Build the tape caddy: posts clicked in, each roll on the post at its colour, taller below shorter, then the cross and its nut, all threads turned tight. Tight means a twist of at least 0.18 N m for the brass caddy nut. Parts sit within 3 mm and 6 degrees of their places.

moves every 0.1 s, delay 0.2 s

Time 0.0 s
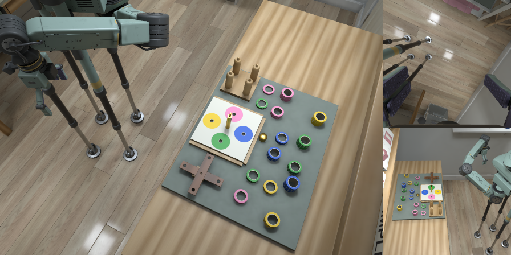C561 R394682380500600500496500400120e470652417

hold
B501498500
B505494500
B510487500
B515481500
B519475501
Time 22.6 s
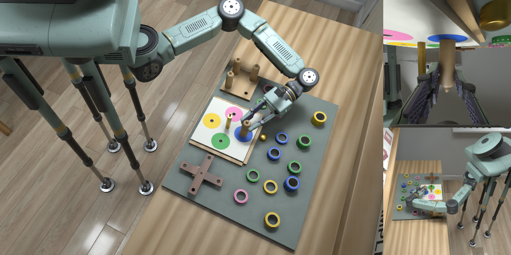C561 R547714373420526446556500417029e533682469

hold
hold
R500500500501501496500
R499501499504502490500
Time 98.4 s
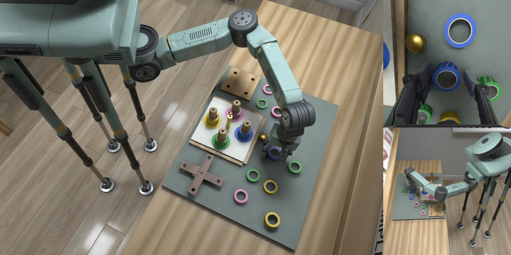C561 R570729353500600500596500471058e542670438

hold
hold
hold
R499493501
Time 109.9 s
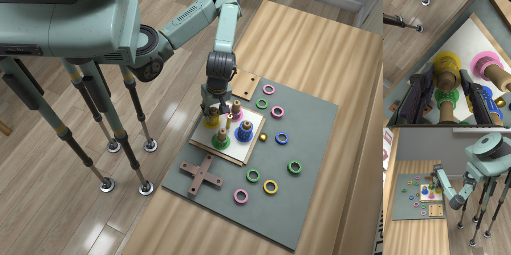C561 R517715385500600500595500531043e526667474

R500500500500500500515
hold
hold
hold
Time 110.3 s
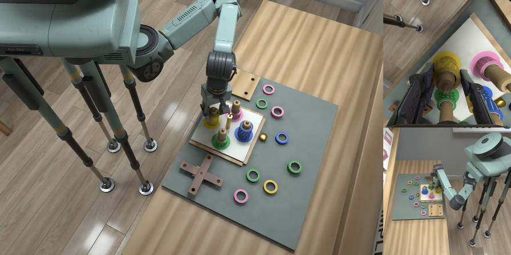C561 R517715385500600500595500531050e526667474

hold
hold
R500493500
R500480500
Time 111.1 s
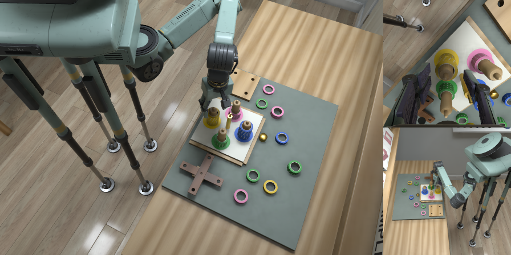C561 R518702385500600500595500532059e524662473

R532482506501486500500
R538491507500483500500
R542496507500481500500
R542500506500481499500
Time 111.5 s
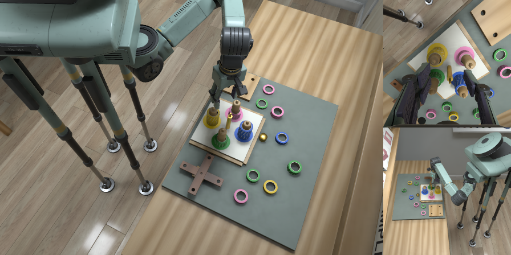C561 R529693387500600500587500548059e522657473

R542503506500481499500
R541506507500482499500e503502498
R541513507500482499500
R542522506500481500500
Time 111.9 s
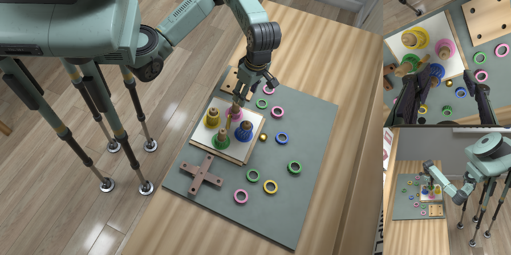C561 R549694390499600500569500573059e522657473

R542530506500481500500
R543535506500481499500
R542537506500481499500
R541537506500482499500
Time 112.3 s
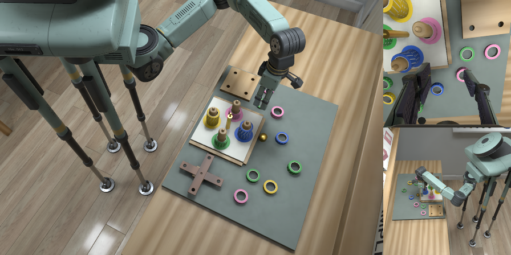C561 R567707393499600500546501589059e525661472

R533536505500485499500
R520532503500491499500
R509523501
R503512500500499499500
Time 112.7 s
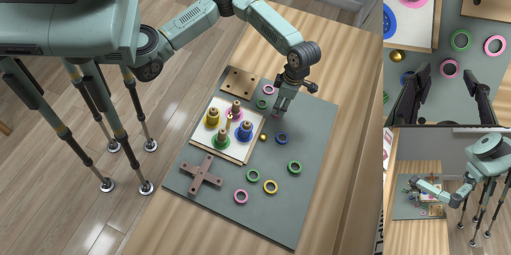C561 R579721395499600500529500596059e529667470

hold
hold
hold
R498508501
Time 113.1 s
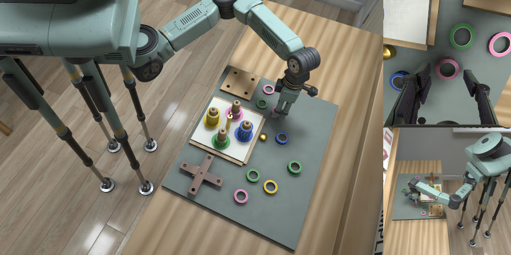C561 R579723395500600500529500596059e529668470

R497516501
R498518501
R500514501
R500507500
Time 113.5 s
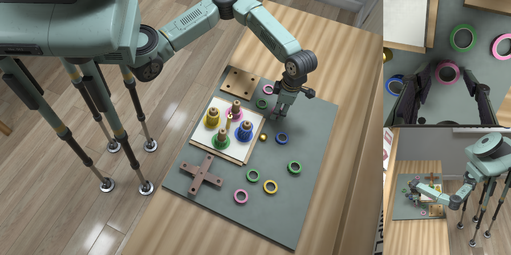C561 R578728395500600500529500596059e529670471

hold
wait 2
R500500500500500500481
hold
hold
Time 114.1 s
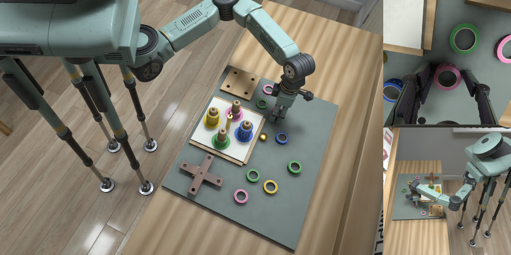C561 R578729395500600500529500596059e530671471

hold
hold
hold
R500493500
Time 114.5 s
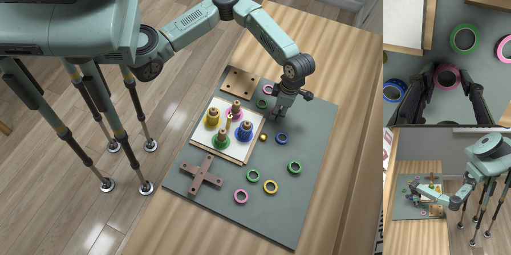C561 R578729395500600500529500596044e530671471

R499481500500501500500
R493471500500505500500
R484468499500511500500
R476469498500516500500
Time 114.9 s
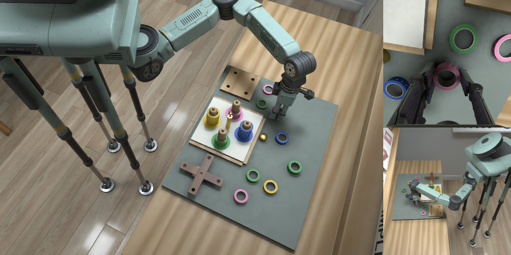C561 R577723395500600500532500595043e529668471

R474472498500517500500
R473474498500518500500
R473476498501519501500e495495504
R472475498501519501500e496496503
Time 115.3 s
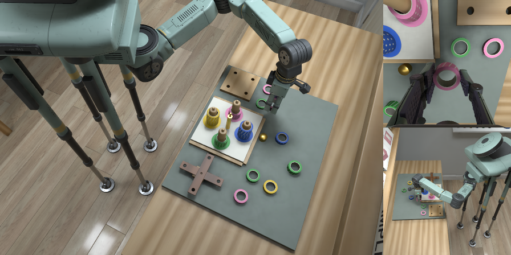C561 R568712394501600500551500586043e525663474

R472475498500518501500
R473478498500518501500
R473483498500518501500
R473489497500518500500
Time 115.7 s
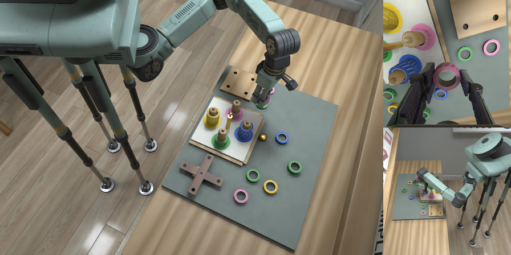C561 R555700393500600500575500567043e523661475

R473495498500518500500
R473500498500519501500
R475504498500518501500
R480510498500514501500
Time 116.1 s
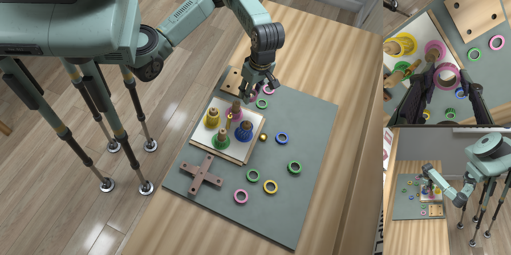C561 R545697393501600500588499547043e522662477

R487517499500508500500
R495517499
R499509499
hold
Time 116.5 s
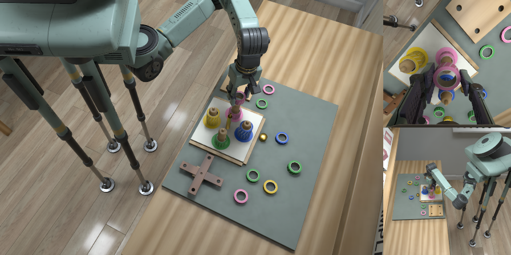C561 R537703392500600500595500531043e523665478

hold
hold
R501505501
R502511502
R501520501
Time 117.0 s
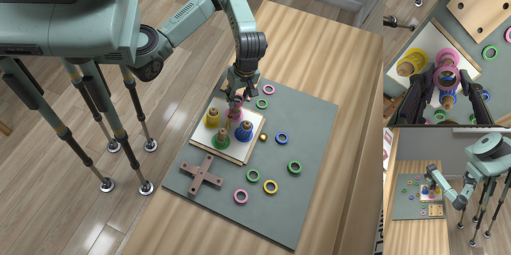C561 R537704392500600500595500532043e523666478

R500526500
R500525500
R500521500
R500512500
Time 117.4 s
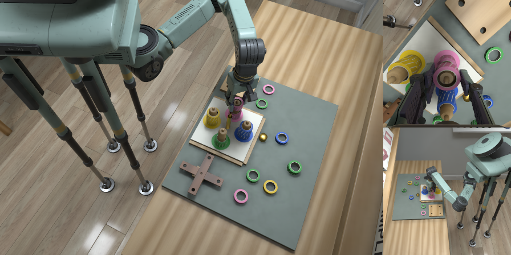C561 R538714392500600500595500532043e523670480

R500504500
hold
R500500500
R500500500500501500515
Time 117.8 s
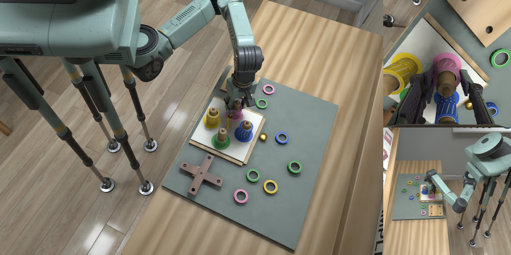C561 R538717392500600500595500532043e524672480

hold
hold
hold
R500498500
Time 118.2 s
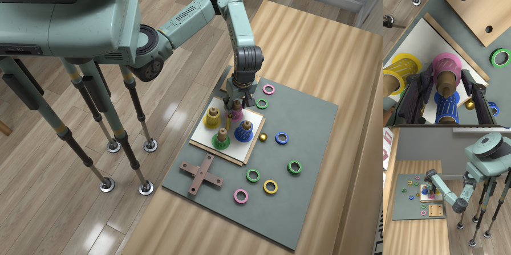C561 R538717392500600500595500531058e524672480

R500487500
R500474500
R501461500
R502456499
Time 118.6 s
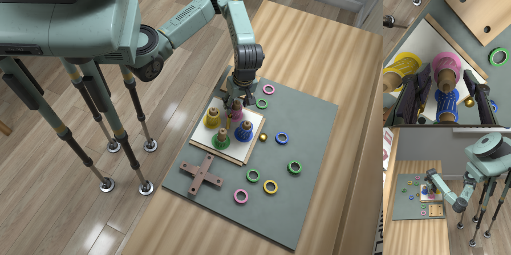C561 R538712392500600500595500531058e523669479

R506465494
R512478486
R522491475
R531499467
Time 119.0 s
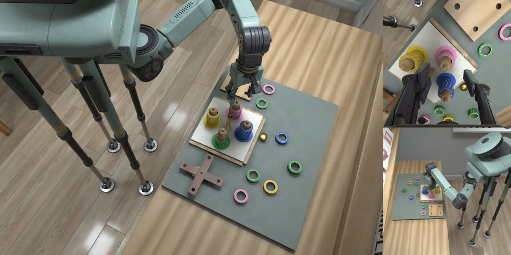C561 R541696388500600500595500531058e524662475

R535504462
R537506460
R537509461
R535514462
